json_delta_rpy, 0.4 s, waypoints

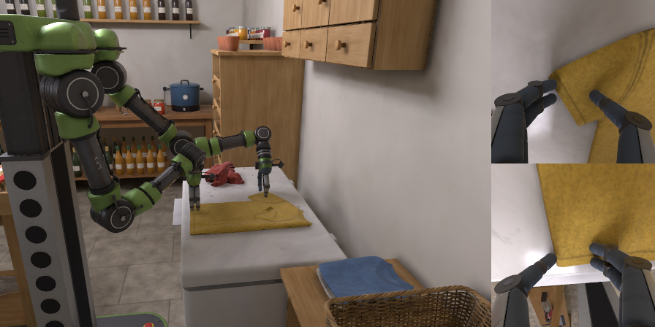R 381 111 872, 0 0 -100, 1 -100 0, 46, tips 0 -32 145, 12 31 147, -12 32 146. L 682 197 876, 0 0 -100, 0 -100 0, 46, tips 0 32 145, 12 -31 147, -12 -31 146. Base. Camera 389 -1193 1484, 14 94 -32, 99 -15 1

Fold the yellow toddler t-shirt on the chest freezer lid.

{"right": {"position": {"x": 0.1, "y": -6.9, "z": -5.8}, "grip": 0.26, "thumb": {"thumb_x": 0.0, "thumb_y": 7.9, "thumb_z": 0.0}, "index": {"index_x": 0.0, "index_y": -7.8, "index_z": -0.1}, "middle": {"middle_x": 0.0, "middle_y": -6.3, "middle_z": -0.1}}, "left": {"position": {"x": 0.3, "y": -7.3, "z": -8.2}, "grip": 0.25, "thumb": {"thumb_x": 0.0, "thumb_y": -6.1, "thumb_z": 0.0}, "index": {"index_x": 0.0, "index_y": 7.9, "index_z": 0.0}, "middle": {"middle_x": 0.0, "middle_y": 6.7, "middle_z": 0.0}}, "base": {"forward": -0.1, "left": 0.2, "turn_left": 0.0}}
